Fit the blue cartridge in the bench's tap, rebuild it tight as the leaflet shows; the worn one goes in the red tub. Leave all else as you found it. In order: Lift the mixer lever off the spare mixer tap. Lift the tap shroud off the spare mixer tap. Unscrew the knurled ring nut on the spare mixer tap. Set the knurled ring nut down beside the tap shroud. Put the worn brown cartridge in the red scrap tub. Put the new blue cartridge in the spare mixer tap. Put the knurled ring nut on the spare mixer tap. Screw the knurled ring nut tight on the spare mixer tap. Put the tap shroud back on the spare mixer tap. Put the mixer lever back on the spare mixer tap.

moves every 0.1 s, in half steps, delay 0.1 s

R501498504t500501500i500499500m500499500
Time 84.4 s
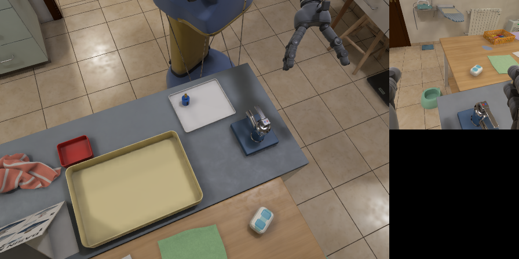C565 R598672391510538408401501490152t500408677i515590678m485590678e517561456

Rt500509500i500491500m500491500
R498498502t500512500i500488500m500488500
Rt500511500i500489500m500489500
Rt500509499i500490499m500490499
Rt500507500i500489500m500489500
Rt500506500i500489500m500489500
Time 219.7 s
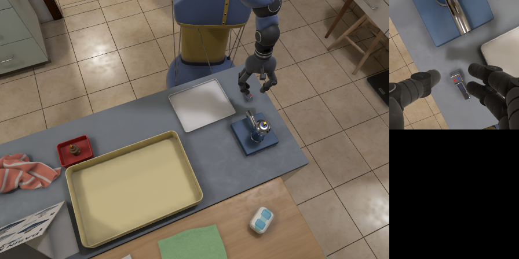C565 R567737409506599486400507506039t500468676i515530678m485530678e473588447

R496534543493464505500
R496536541493464505500
R497538535493464505500
R498536525494468503500
R498532516496474503500
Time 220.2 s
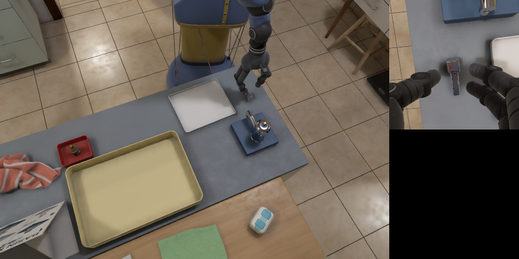C565 R566747420508598482404502471039t500468676i515530678m485530678e478588447

R501518508496484503500
hold
R503498504500500500500
hold
hold
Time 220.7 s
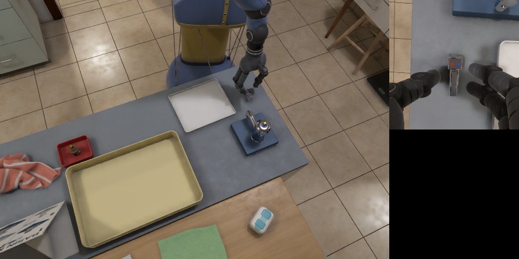C565 R566751422508598480409500459039t500468676i515530678m485530678e480589446

hold
hold
Re504500501
hold
hold
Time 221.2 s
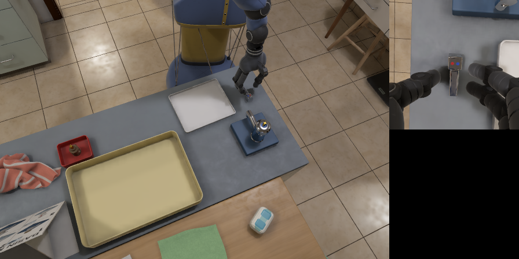C565 R565751422509598481408500460039t500468676i515530678m485530678e480589446

hold
R505508491
R507520483
R507536483
R506542489500502500500t500504500i500497500m500496500
R503538495t500505500i500496500m500495500
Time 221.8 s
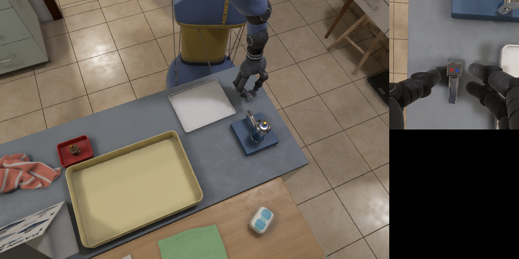C565 R566756419508598481409500460039t500468676i515530678m485530678e482593443

R502526500e514516486
R501514504t500505500i500496500m500495500e511508494
R501504504t500504500i500496500m500495500e505506495
R500500502t500504500i500496500m500495500
Rt500504500i500496500m500495500
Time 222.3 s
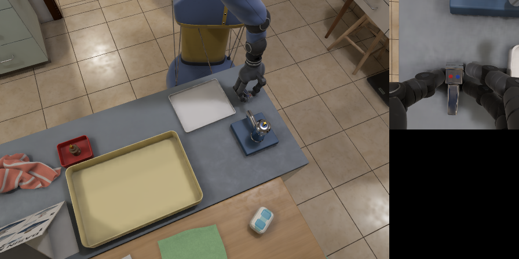C565 R567762418508598481408500460026t500475676i515525678m485523678e486596440

Rt500501500i500496500m500495500
Rt500499500i500501500m500495500
R502494502t500501500i500499500m500499500
R502476500500500502500t500514495i500491497m500492497
R503452491502500502500t500526489i500482493m500484493
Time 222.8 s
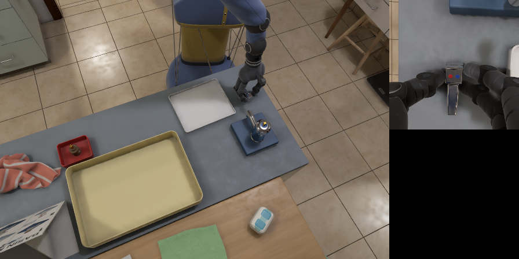C565 R567762418509598481408500460022t500476677i515523678m485518678e485596440

R504430473507500503500t500532484i500476490m500476489
R505416451511502504500i500476490e475474524
R508414434511502506500i500475490m500476489
R509418428511500508500
R509422424513500508500
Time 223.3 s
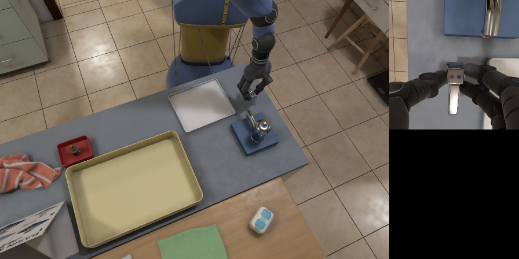C565 R567745408505599487408500461017t500480675i515522677m485518678e480589446

R508426420513502506500
R508430418511502506500
R508434418509502507500e545502505
R508440420509500507500e543516491
R508448422509500507500e539530476
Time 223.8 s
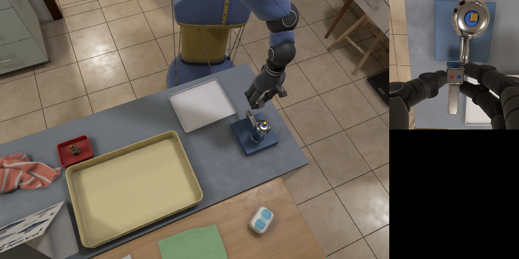C565 R569726387499600499407499462017t500480675i515522677m485518678e485588448

R505474441507502505500e537532474
R504496461503502504500e527528476
R504502483500500502500e516520483
R502498498e507512491
hold
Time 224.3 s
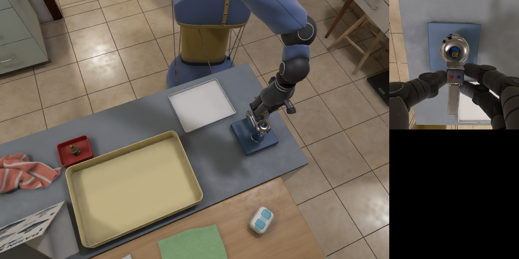C565 R570720373496600505407498462017t500480675i515522677m485518678e491594443

hold
R508502489500502502500
R513508476e523528476
R513516478500502502500e514536470
R508522489500502500500e506534471
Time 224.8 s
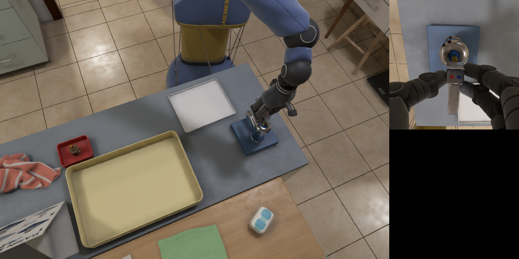C565 R571720370495600505407497463017t500480675i515522677m485518678e493597441

R504520497500502500500e503526479
R502516502
R503508504
hold
hold
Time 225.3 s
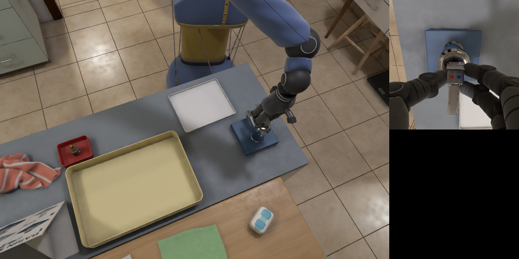C565 R572726368495600505407497464017t500480675i515522677m485518678e493602437

hold
R502508502
R502518502
R500522502
R500520502
R500522502t500529487m500476489
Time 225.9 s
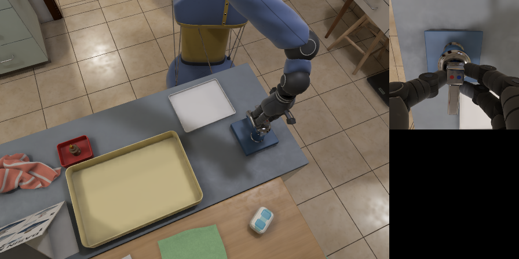C565 R572728368495600505407497464017t500480675i515521677m485518677e493602436

Rt500530486
hold
hold
R500512502
R501504504
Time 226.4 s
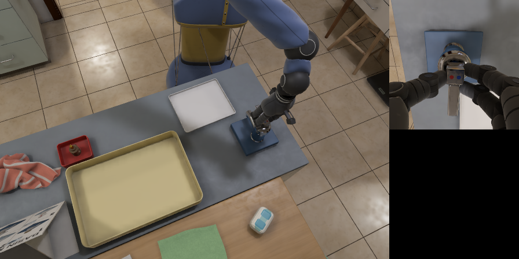C565 R572728368495600505407497464017t500480675i515521677m485518677e493603436

R501498504
R501494504
R501492504
hold
hold
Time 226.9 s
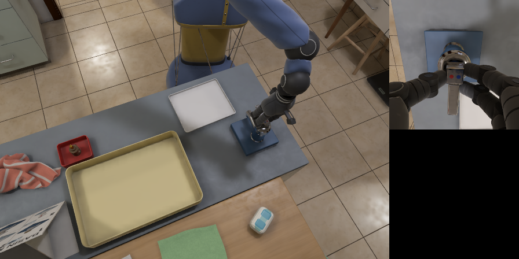C565 R572727368495600505407497464017t500479676i515521677m485517677e493602436

R500496502t500516494i500488496m500488496
R500498502t500500499i500499500m500499500
Rt500499500i500501500m500501500
Rt500498500i500503500m500503500
Rt500497500i500504500m500504500
Rt500493500i500508500m500510500
Rt500491500i500506500
Rt500494500
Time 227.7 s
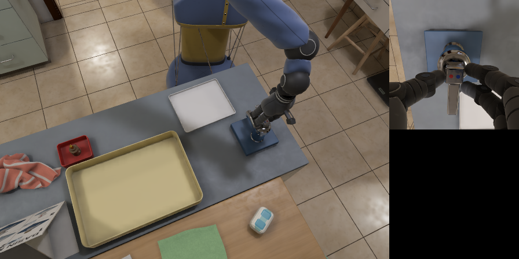C565 R572727368495600505407497464028t500474676i515526678m485523678e493602436

Rt500498500
Rm500502500
R503494504t500496500i500504500m500505500
R503478504t500488500i500512500m500513500
R501462504t500480500i500520500m500520500
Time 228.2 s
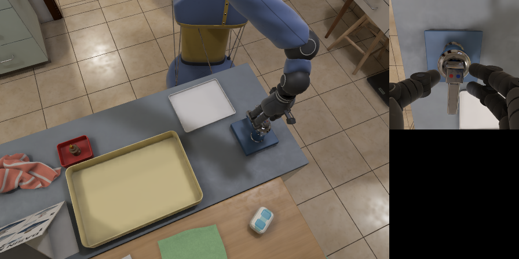C565 R572727368495600505407497464042t500467676i515532678m485532678e493602436

R496450511491500497500
R491446520485500492500
R481446533478500487500
R474450544473500484500
R472452553471500482500
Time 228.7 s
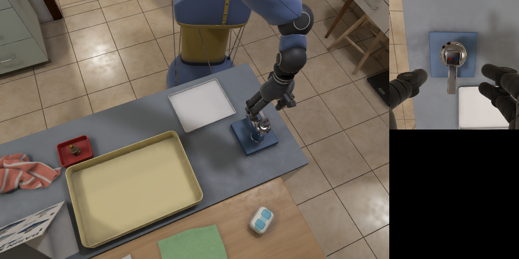C565 R569714373502600492407499464079t500448676i515550678m485550678e482594442

R472456555471500482500
R472458557471500482500
R470462557471500482500
R470464557471500482500e412476548
R470466557473500484500e420476549
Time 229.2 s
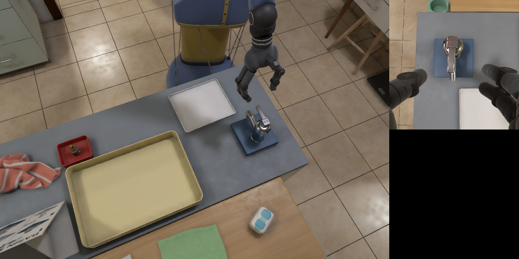C565 R561704387518592465407504464079t500448676i515550678m485550678e453584454

R476470552476500486500
R482478539482500489500
R491488522489500494500
R497494509
hold
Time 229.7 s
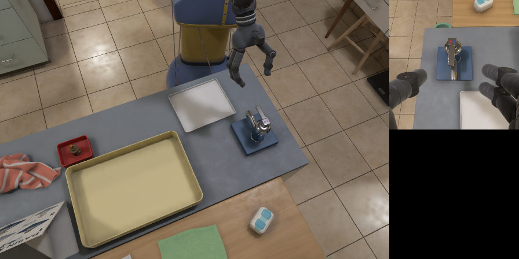C565 R556698396527582450407508463079t500448676i515550678m485550678e438579464

hold
hold
hold
hold
hold
hold
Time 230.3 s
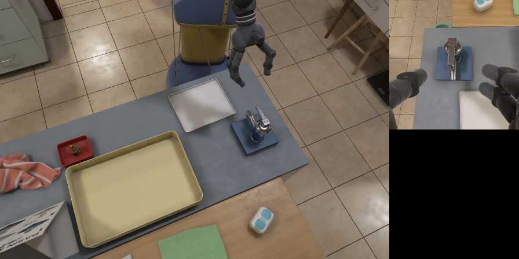C565 R556698396527583450407508463079t500448676i515550678m485550678e438579464

hold
hold
hold
hold
hold
